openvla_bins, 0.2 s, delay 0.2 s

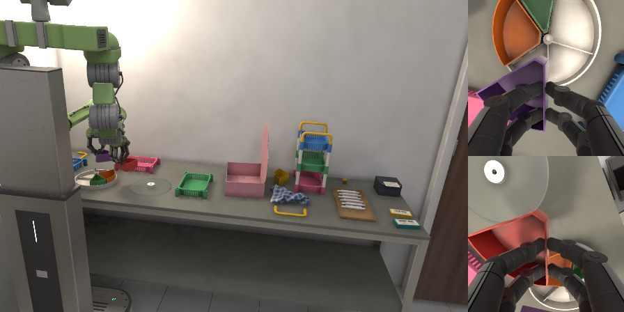R -605 29 1902, -6 93 36, -60 25 -76, 0, tips 18 -6 146, 18 7 146, -18 7 146, -18 -6 146. L -767 -23 2012, -4 93 36, -99 2 -17, 0, tips 18 5 147, 18 -8 147, -18 -8 146, -18 5 145. Base. Camera 1635, 5 -93 -35

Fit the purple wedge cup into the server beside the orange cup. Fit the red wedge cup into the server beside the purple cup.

128 128 130 127 128 128 0 128 128 128 128 128 128 128 128 128 128 128 128 128 128 130 127 128 128 1 128 128 128 128 128 128 128 128 128 128 128 128 129 128 128
